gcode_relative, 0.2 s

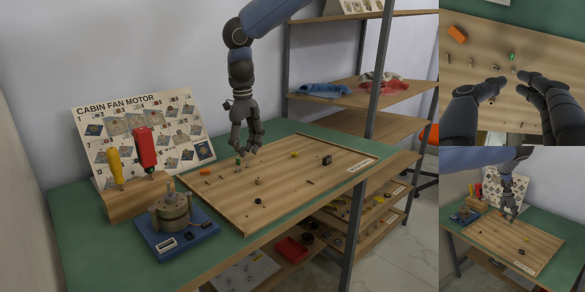R 830 -250 82, 0 -5 -100, 14 -99 5, 17, tips 0 -21 176, 15 19 178, -15 19 178. Base. Camera 193 267 445, 78 -50 -39, -56 -82 -7

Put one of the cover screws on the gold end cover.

G91 G1 X-0.9 Y-5.1 Z-2.7 A0.2 B-0.1 C7.3 S17.4
